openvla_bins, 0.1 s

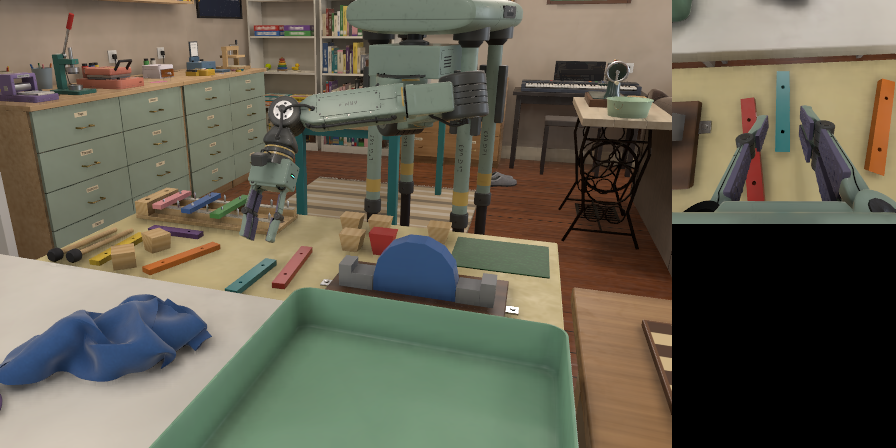R -151 14 1099, -21 96 -19, -92 -13 36, 40. Base. Camera 471, 0 -94 -34

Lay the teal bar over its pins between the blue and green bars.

127 134 126 128 128 128 85 128 128 128
